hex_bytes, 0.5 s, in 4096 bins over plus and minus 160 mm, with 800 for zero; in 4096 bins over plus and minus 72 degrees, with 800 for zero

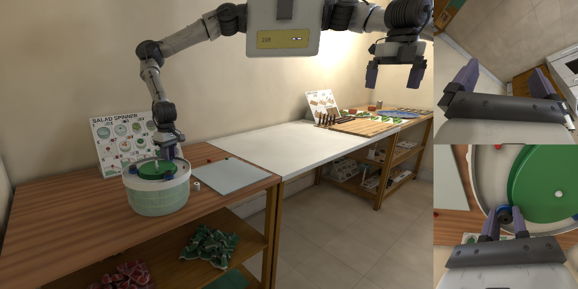R -198 338 870, 0 100 0, -61 0 -80, 27. L 476 53 652, 0 100 0, 98 0 -18, 94. Base. Camera 498, 0 32 95, 100 1 0

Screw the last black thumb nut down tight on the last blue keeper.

8008008007FE7FF583A55800800800800800800000800800800
